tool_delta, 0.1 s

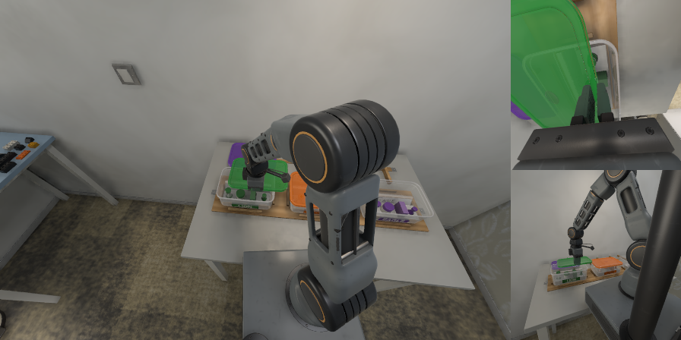R 7 599 388, 3 100 1, -11 1 -99, 9. Base. Head -2 52. Camera 724, 0 79 61, 100 0 0

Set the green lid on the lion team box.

R462526500499500500496 B500500500 E499500
